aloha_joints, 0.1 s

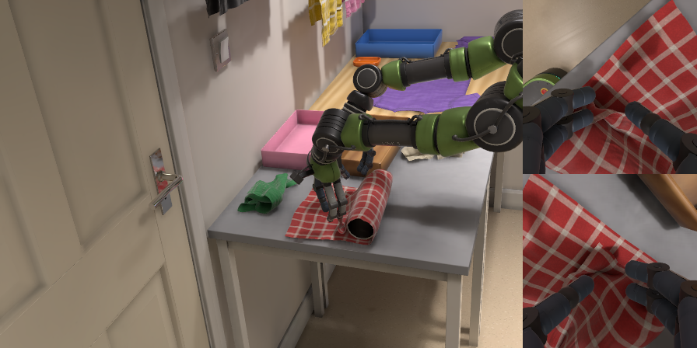R joints -9 32 47 32 -54 127, 666 -75 71, -5 0 -100, -64 -77 3, 28, tips 0 -23 146, 12 22 146, -12 22 147. L joints -6 25 58 27 -54 136, 652 123 71, -6 0 -100, 77 -64 -4, 27, tips 0 23 145, 12 -22 147, -12 -22 147. Torso joints 759. Base. Camera 129 1275 849, 46 -76 -47, -88 -46 -11
[-0.099, 0.442, 1.006, 0.467, -0.948, 2.378, 0.22, 0.000, 0.023, 0.145, 0.012, -0.022, 0.147, -0.012, -0.022, 0.147, -0.165, 0.550, 0.827, 0.555, -0.936, 2.213, 0.22, 0.000, -0.023, 0.146, 0.012, 0.022, 0.146, -0.012, 0.022, 0.147, 0.759, 0.000, 0.000, 0.000]

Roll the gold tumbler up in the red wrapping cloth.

[-0.077, 0.457, 1.032, 0.465, -0.995, 2.378, 0.22, 0.000, 0.024, 0.145, 0.012, -0.022, 0.146, -0.012, -0.022, 0.147, -0.144, 0.552, 0.878, 0.544, -0.992, 2.225, 0.23, 0.000, -0.024, 0.146, 0.012, 0.023, 0.147, -0.012, 0.022, 0.147, 0.759, 0.000, 0.000, 0.000]
